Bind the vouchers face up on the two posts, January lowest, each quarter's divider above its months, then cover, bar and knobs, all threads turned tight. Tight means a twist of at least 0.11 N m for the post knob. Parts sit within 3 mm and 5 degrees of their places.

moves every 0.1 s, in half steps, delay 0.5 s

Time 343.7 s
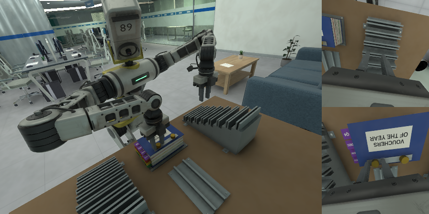C533 R484615354500600500559500581032e423553316 L543595405500600500584500554032e561537474

R500500500500464500500
hold
hold
R500500500499500498468
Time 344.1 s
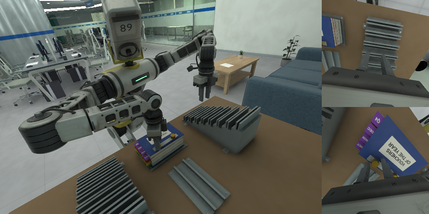C533 R484615354500600500482500598032e423554316 L543595405500600500584500554032e561537474

hold
R502500499500500500500
hold
R500500500500522500500e501492502
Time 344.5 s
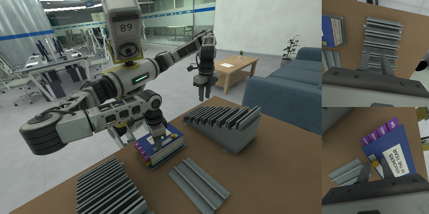C533 R484615354500600500466500594032e423555316 L543595405500600500584500554032e561537474

R500500500500562500500
R500500500500592500500
R500500500500606500500e501492502
R500500500500610500500
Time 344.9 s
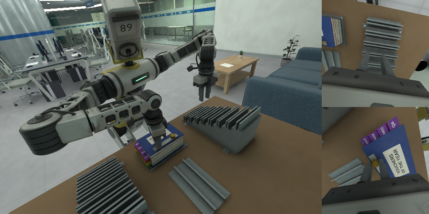C533 R484615354500600500466500594020e423555316 L543595405500600500584500554032e561537474

R500500500500610500500
R500500500500610500500
R500500500500610500500e497490500
R500500500500610500500
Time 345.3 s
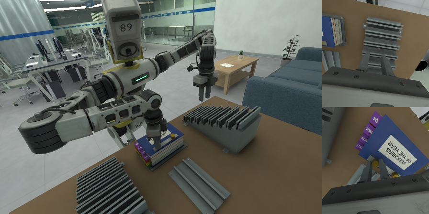C533 R484615354500600500527500596020e423553316 L543595404500600500584500554032e561537474

R500500500500610500500
R500500500500610500500
R501500502500610500500e501490502
R501500502500610500500
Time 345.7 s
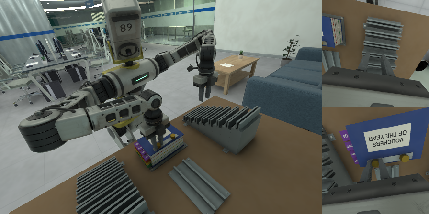C533 R484615354500600500589500545020e423552316 L543595405500600500584500554032e561537474

R501500502500610500500
R501498502499610498500e498492501
R501498502499610498500
R503498500502610499500
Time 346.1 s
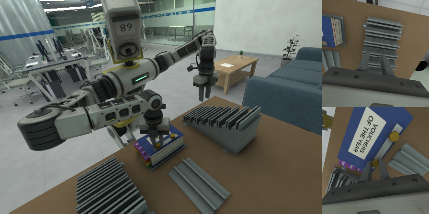C533 R484615354499600500593501464020e423551317 L543595404500600500584500554032e561537474

R503498500502610499500e498490501
R503498500500610500500
R502498499500610500500
R502498499499610498500e500490503
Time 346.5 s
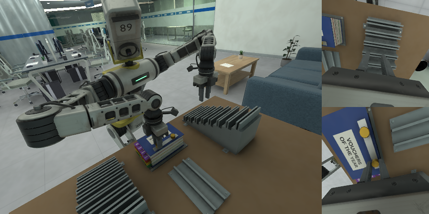C533 R484615354499600500536500407020e423550317 L543595405500600500584500554032e561537474

R502498499499610498500
R502498499500610500500
R502498499500610500500e500490503
R502498499500610500500
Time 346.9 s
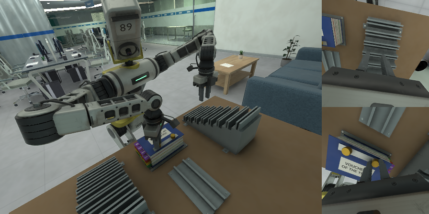C533 R484615354499600501455500411020e423548317 L543595404500600500584500554032e561537474

R502498499500610500500
R502498499500608500500
R502498499500604500500e501486504
R500498500500578500500
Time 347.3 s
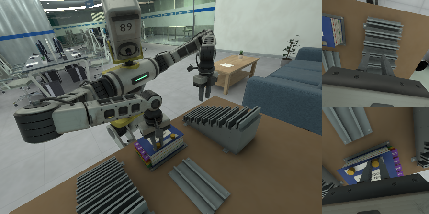C533 R484615354500600501404500473020e423546318 L543595405500600500584500554032e561537474

R500498500500538500500
hold
hold
R500498500500500500512
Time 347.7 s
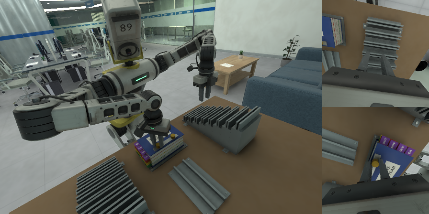C533 R484615354500600501414500551020e423544318 L543595405500600500584500554032e561537474

hold
hold
hold
R500500500500492500500
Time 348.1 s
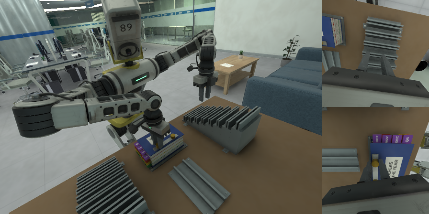C533 R484615354500600501424500565020e423544318 L543595405500600500584500554032e561537474

R500500500500458500500
R500502500498420501500
R500502500500400500500
R500500500500392500500e499504498
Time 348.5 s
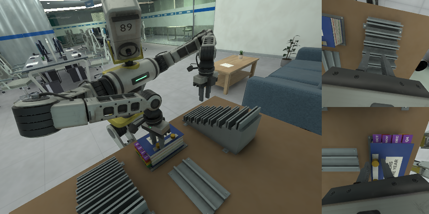C533 R484615354500600501424500565032e423544318 L543595405500600500584500554032e561537474

R500500500500390500500
R500498500500390500500
R500500500500390500500
R500500500499390498500e499504498
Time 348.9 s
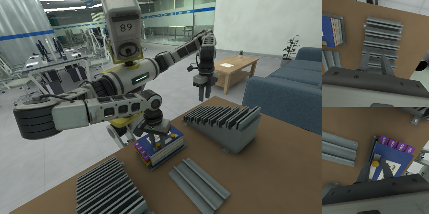C533 R484615354500600500402500519032e423546318 L543595405500600500584500554032e561537474

R500500500499390498500
R500500500500390500500
R500500500501390502500
R500500500500390500500e500504500
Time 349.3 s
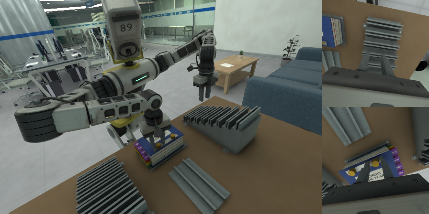C533 R484615354499600500420500440032e423547317 L543595405500600500584500554032e561537474

R500500500500390500500
R500500500500390500500
R500500500500390500500e499504498
R500500500500390500500
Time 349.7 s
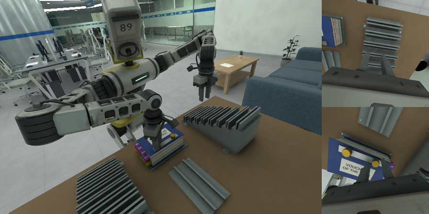C533 R484615354500600500490500400032e423549317 L543595404500600500584500554032e561537474

R500500500500390500500
R500500500500390500500e499504498
R500500500500390500500
R500500500500390500500
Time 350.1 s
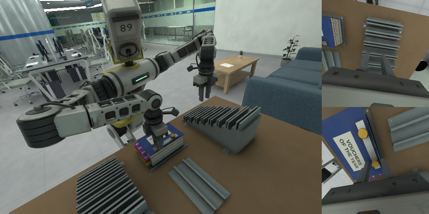C533 R484615354500600500567500426032e423550317 L543595405500600500584500554032e561537474

R500500500500390500500
R500500500500390500500e500502500
R500500500500390500500
R500500500500390500500
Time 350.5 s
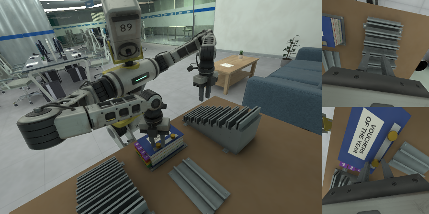C533 R484615354500600500600500500032e423551317 L543595404500600500584500554032e561537474

R500500500500390500500e499506498
R500500500500392500500
R500500500500396500500e500500500
R500500500500406500500
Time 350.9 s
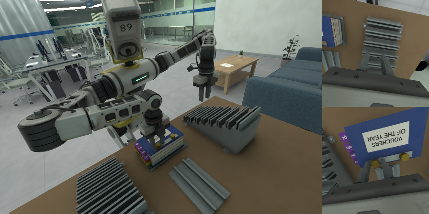C533 R484615354500600500567500574032e423553316 L543595405500600500584500554032e561537474

R500500500500442500500
R500500500500480500500
hold
R500500500500500500468
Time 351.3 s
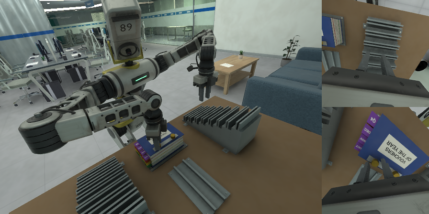C533 R484615354500600500492500600032e423554316 L543595405500600500584500554032e561537474

hold
hold
hold
R500500500500506500500
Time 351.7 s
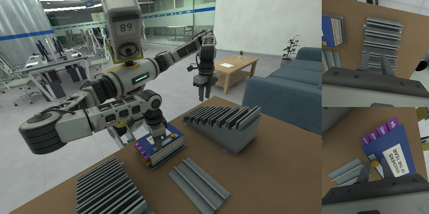C533 R484615354500600500466500594032e423554316 L543595405500600500584500554032e561537474

R500500500500540500500
R500500500500576500500
R500500500500596500500e501492502
R500500500500606500500
R500500500500610500500
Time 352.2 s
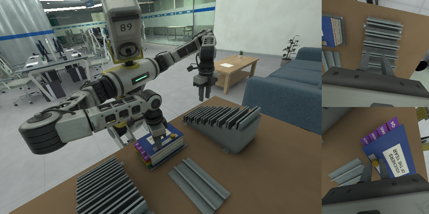C533 R484615354500600500467500594021e423554316 L543595405500600500584500554032e561537474

R500500500500610500500e501492502
R500500500500610500500
R500500500500610500500
R500500500500610500500e501492502
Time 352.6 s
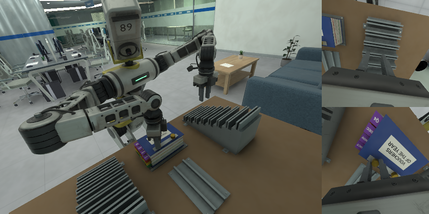C533 R484615354500600500524500597021e423553316 L543595404500600500584500554032e561537474

R501500502500610500500
R501500502500610500500
R501500502500610500500e500494500
R501500502502610499500
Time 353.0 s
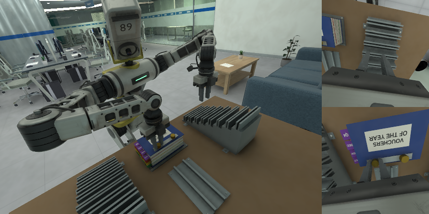C533 R484615354500600500588500547021e423552316 L543595405500600500584500554032e561537474

R501500502502610499500
R501500502500610500500e501490502
R501500502500610500500
R503500500502610499500
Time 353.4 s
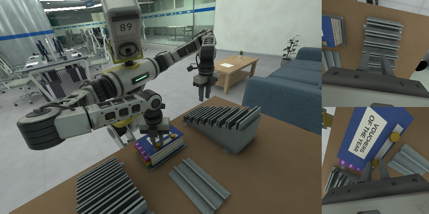C533 R484615354500600499594500466021e423551317 L543595404500600500584500554032e561537474

R503500500502610499500e500492503
R503500500500610500500
R503500500500610500500
R503500500499610498500
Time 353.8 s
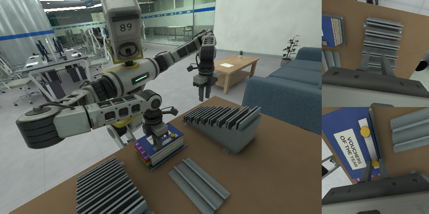C533 R484615354499600500538500408021e423549317 L543595405500600500584500554032e561537474

R503500500499610498500e503488503
R502500499500610500500
R502500499502612499500
R500500500502612499500e498488504
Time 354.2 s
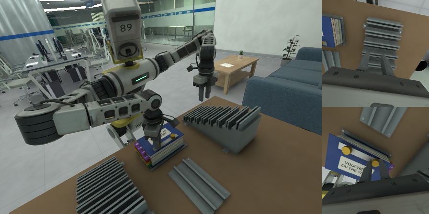C533 R484615354499600500457500410021e423548317 L543595405500600500584500554032e561537474

R501500502500610500500
R501500502500604500500
R502500499500592500500
R502500499500556500500
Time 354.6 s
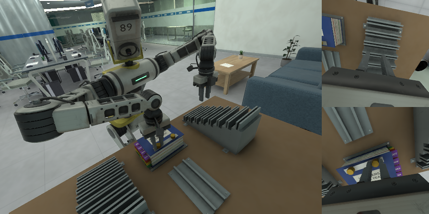C533 R484615354500600500405500470021e423546318 L543595404500600500584500554032e561537474

hold
hold
hold
R500500500500502500511
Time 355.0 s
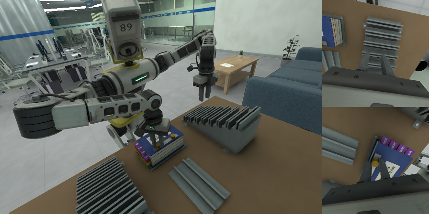C533 R484615354500600500412500547021e423544318 L543595405500600500584500554032e561537474

hold
hold
hold
R500494500
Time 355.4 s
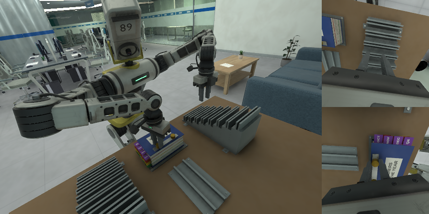C533 R484615354500600500420500560021e423544318 L543595405500600500584500554032e561537474

R500482500
R499466498
R499452498500498500500
R492440493500492500500
R481430487500482500500
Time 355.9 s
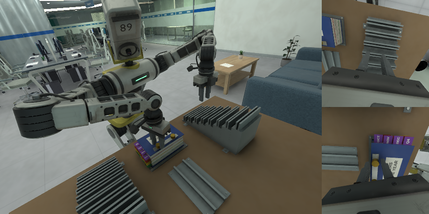C533 R484615354500600500421500561032e423544318 L543595405500600500584500554032e561537474

R473430483500474500500
R470438478500470500500e455488508
R470448478500470500500
R475458482500474500500
